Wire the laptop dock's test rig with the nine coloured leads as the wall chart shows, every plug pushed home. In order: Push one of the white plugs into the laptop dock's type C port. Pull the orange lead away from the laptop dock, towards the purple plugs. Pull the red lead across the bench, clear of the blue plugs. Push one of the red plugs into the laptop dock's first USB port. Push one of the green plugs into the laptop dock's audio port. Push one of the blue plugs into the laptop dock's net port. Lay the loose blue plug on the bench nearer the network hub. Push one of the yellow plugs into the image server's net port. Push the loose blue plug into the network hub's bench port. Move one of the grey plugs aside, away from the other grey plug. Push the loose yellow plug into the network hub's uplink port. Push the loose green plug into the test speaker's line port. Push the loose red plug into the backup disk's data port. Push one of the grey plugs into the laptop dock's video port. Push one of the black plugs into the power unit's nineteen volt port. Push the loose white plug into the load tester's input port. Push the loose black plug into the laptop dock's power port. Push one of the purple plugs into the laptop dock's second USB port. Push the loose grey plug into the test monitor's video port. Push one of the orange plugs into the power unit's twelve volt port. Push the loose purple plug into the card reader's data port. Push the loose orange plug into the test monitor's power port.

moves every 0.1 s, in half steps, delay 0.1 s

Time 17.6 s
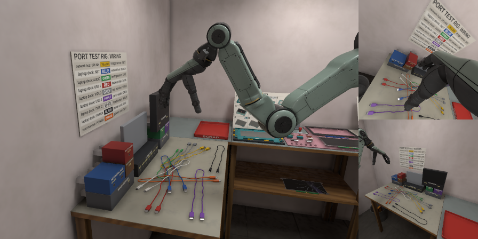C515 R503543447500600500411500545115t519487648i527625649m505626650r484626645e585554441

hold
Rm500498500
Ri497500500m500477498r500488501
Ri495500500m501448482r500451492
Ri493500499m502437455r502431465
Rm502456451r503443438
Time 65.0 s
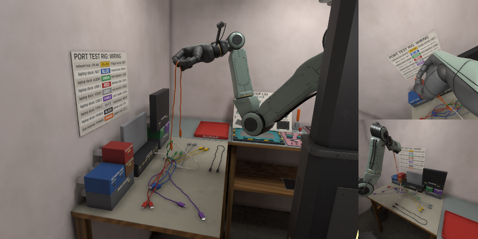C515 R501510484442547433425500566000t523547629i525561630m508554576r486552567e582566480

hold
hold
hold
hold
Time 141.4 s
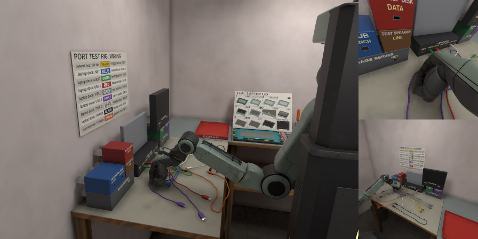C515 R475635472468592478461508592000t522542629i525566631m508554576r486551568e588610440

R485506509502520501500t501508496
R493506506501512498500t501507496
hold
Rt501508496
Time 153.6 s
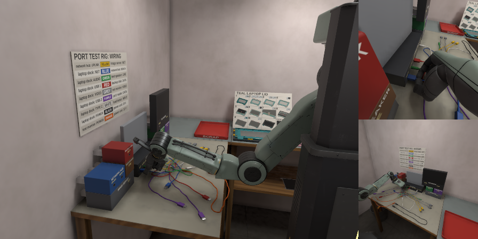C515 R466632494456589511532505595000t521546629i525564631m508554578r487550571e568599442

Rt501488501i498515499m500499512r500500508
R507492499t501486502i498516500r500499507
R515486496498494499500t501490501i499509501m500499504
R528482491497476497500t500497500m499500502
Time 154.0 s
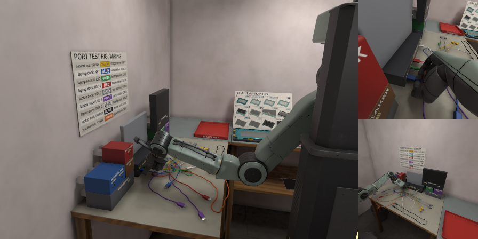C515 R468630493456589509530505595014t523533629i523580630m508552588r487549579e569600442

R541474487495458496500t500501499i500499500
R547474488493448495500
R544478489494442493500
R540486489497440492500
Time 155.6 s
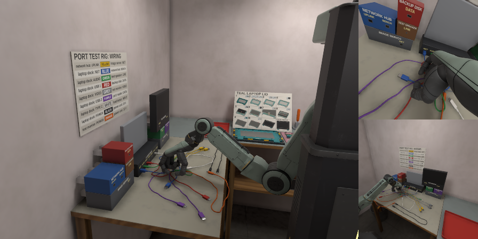C515 R496629480493596474411506546013t522534628i523579630m507552589r487549580e596612449

hold
R500500500
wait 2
R497502492501498498500
R493504482
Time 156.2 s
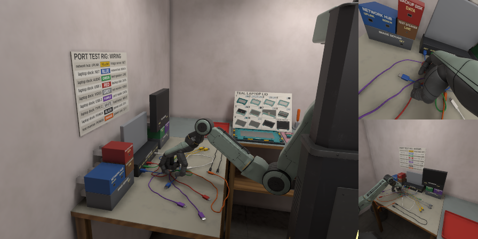C515 R496629480493596474411506546013t522534628i523579630m507552589r487549580e596612448

R486510472
R484516467498500499500
R485520469498498499500
R489522475
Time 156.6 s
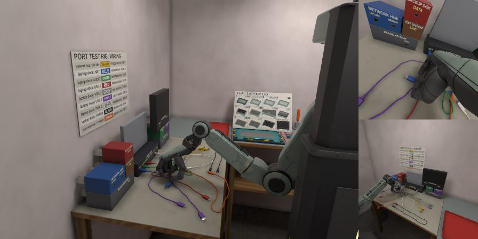C515 R492632473495596474411507545013t522534628i523579630m507552589r487549580e595612446

R494522484
R497518492
R499512497
R500506500
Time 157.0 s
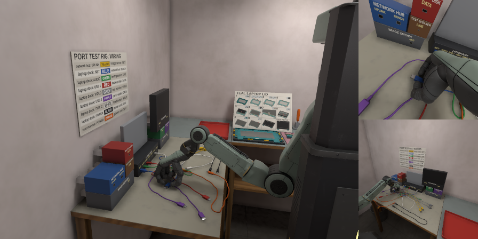C515 R491636471495596474411508544013t522534628i523579630m507552589r487549580e597613445

hold
R500500500
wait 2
Rt500502500i500498500
Rt500504500i501496500
hold
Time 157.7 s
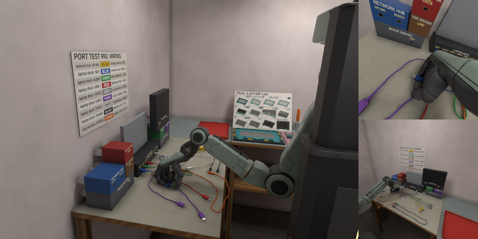C515 R491637471495596474411507544011t523535629i523578630m507552589r487549580e597613445

Ri500496500
Rt500502500i500496500
Ri500496500
Rt500502500i501496500
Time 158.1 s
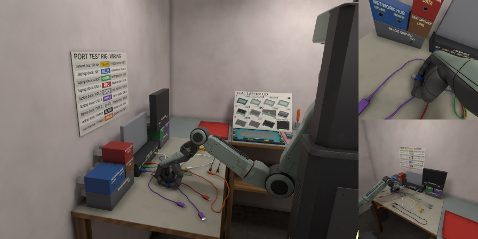C515 R491637471495596474411507544005t523539629i524573630m507552589r487549580e597613445

Rt500502500i501496500
Rt500499500i499500500
Rt500502498i500498498m500500499r500500499
Rt500506497i501494497m501500496r500500496
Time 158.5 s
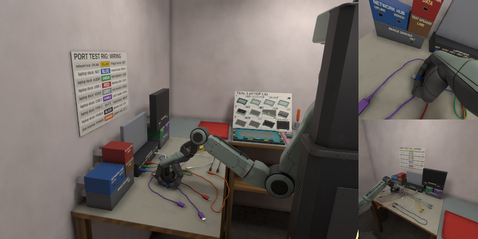C515 R491637471495596474411507544004t523539629i524571631m507552589r487549580e597613445

Rt501509496i502492496
Rm500500496r500500496
Rt501508497i501491496m500500496r500500497
Rm500500496r500500497
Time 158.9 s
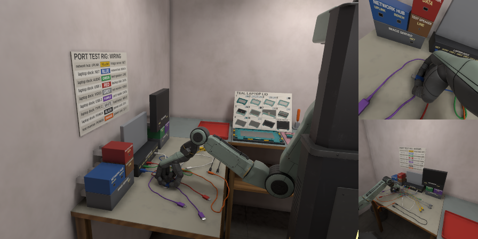C515 R491637471495596474411507545002t523541627i525570630m508552584r487549575e597613445

Rm500500496r500501497
R500496500m500500496r500501497
R500488500
R500486500m500500497r500501497
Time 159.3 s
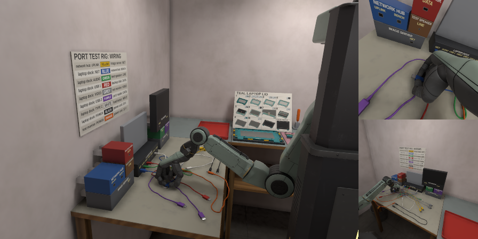C515 R491636471495596474411507545002t523541628i524570630m508553579r487550571e596613445

hold
Rm500501498
Rr500501499
hold
hold
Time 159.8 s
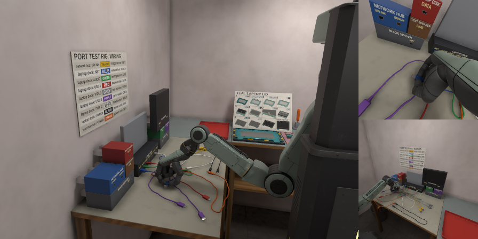C515 R491635471495596474411507545002t523541628i524570630m508554576r487551568e596613445

R496498489
R490494478
R479490458
R469488441
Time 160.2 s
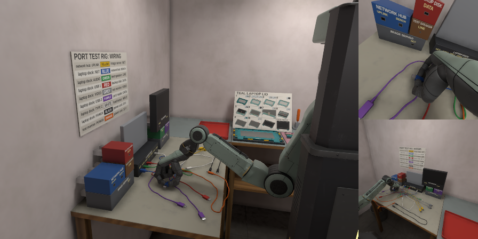C515 R490634467495596474411507545002t522541628i524570630m508554576r487551568e595612444

R458492421500502500500
R450496404
R447498398500502500500
R448498401
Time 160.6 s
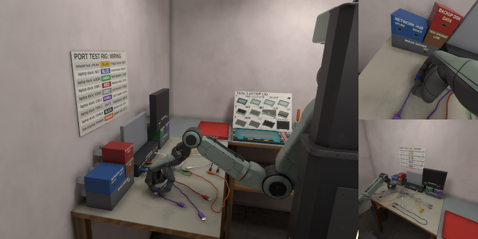C515 R479633446495596474411508546002t522541628i524570630m508554576r487551568e588611438

R455500413
R467506431
R474514449499502502500
R480518461
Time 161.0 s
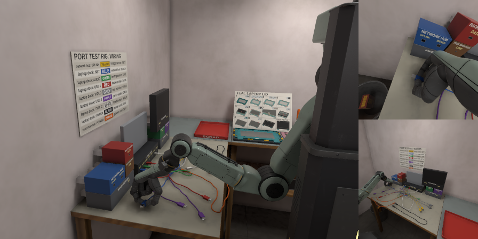C515 R471633431495596474412508546002t522541628i524570630m508554576r487551568e583608433

R486514472
R492510483
R497504492
hold
